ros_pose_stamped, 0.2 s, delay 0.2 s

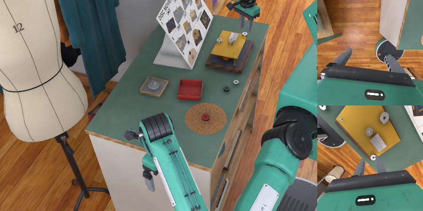R 506 -388 133, -1 1 -100, 95 -31 -1, 33. L 348 487 224, 0 0 -100, 0 -100 0, 110. Base. Camera -75 965 1209, 44 -52 -73, -82 -57 -9
right_pose: {position: {x: 0.5060, y: -0.3880, z: 0.1329}, orientation: {x: -0.808, y: -0.589, z: 0.001, w: 0.006}}
right_gripper: {position: 0.0333}
left_pose: {position: {x: 0.3477, y: 0.4873, z: 0.2245}, orientation: {x: 1.000, y: 0.000, z: -0.001, w: 0.001}}
left_gripper: {position: 0.1100}
base: {forward: 0.0000, left: 0.0000, turn_left: 0.000}

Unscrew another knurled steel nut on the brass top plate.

right_pose: {position: {x: 0.5122, y: -0.4043, z: 0.1157}, orientation: {x: -0.837, y: -0.548, z: -0.001, w: 0.004}}
left_pose: {position: {x: 0.3478, y: 0.4874, z: 0.2244}, orientation: {x: 1.000, y: 0.000, z: -0.001, w: 0.001}}
base: {forward: 0.0000, left: 0.0001, turn_left: 0.000}
